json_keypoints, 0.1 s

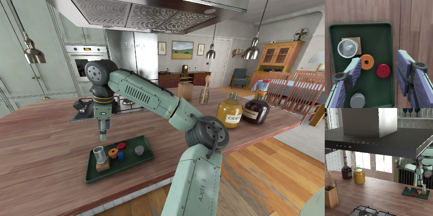R 673 -34 145, 21 17 -96, 97 -17 18, 55. Base. Head -32 25. Camera 234 -48 419, 77 -48 -42, -52 -85 0
{"arm": {"points": [646.9, -54.1, 260.9, 636.2, -27.4, 138.6, 708.8, -40.3, 152.4]}, "base": [0.0, 0.0, 0.000], "head": [-0.551, 0.432]}

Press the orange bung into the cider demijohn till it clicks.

{"arm": {"points": [650.9, -79.6, 236.6, 626.2, -40.9, 119.6, 700.2, -51.6, 124.4]}}
